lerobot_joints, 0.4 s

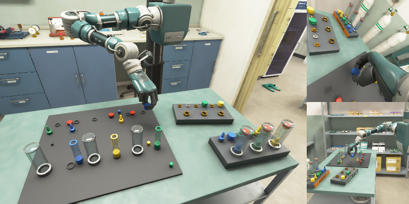R joints -26 88 13 121 69 -43 20, 460 -321 112, 4 0 -100, 96 29 3, 22, tips 15 27 124, 24 64 125, 6 63 125, -10 42 56, -22 41 51. Torso joints 734. Base. Camera 952 -562 501, -72 39 -57, 45 89 4
{"j1.pos": -25.6, "j2.pos": 88.4, "j3.pos": 13.4, "j4.pos": 120.8, "j5.pos": 68.6, "j6.pos": -43.2, "j7.pos": 20.4, "grip.pos": 23, "thumb_x.pos": 15.2, "thumb_y.pos": 26.9, "thumb_z.pos": 124.2, "index_x.pos": 23.5, "index_y.pos": 64.0, "index_z.pos": 125.0, "middle_x.pos": 5.8, "middle_y.pos": 63.4, "middle_z.pos": 125.4, "ring_x.pos": -10.3, "ring_y.pos": 42.3, "ring_z.pos": 56.4, "little_x.pos": -21.6, "little_y.pos": 41.2, "little_z.pos": 51.1, "t1.pos": 734.3, "forward.pos": 0.0, "left.pos": 0.0, "turn_left.pos": 0.0}

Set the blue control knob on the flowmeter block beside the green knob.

{"j1.pos": -45.2, "j2.pos": 111.8, "j3.pos": 24.0, "j4.pos": 124.2, "j5.pos": 62.6, "j6.pos": -27.4, "j7.pos": 39.1, "grip.pos": 7, "thumb_x.pos": 16.2, "thumb_y.pos": 44.7, "thumb_z.pos": 119.3, "index_x.pos": 22.8, "index_y.pos": 55.8, "index_z.pos": 122.9, "middle_x.pos": 5.7, "middle_y.pos": 54.3, "middle_z.pos": 122.3, "ring_x.pos": -10.5, "ring_y.pos": 42.3, "ring_z.pos": 56.4, "little_x.pos": -21.1, "little_y.pos": 40.9, "little_z.pos": 51.2, "t1.pos": 735.4, "forward.pos": 0.1, "left.pos": 0.0, "turn_left.pos": 0.0}
